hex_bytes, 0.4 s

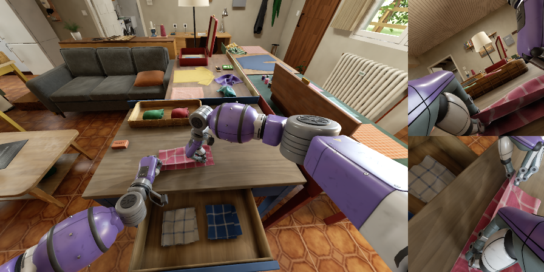R -3 503 354, 47 88 7, -87 48 -13, 0, tips 14 43 124, 23 47 125, 3 52 128, -13 47 122. L -191 501 329, 5 78 62, 13 61 -78, 0, tips 13 -40 125, 19 -49 125, 4 -49 126, -13 -47 122. Base. Head -5 45. Camera 1330, 0 71 71, 100 0 0

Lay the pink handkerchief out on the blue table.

80480C8077A98007FFFE9800800800800800800800800800800800800800800800800800800FFF800800800800800800800800800800800800800800800800800
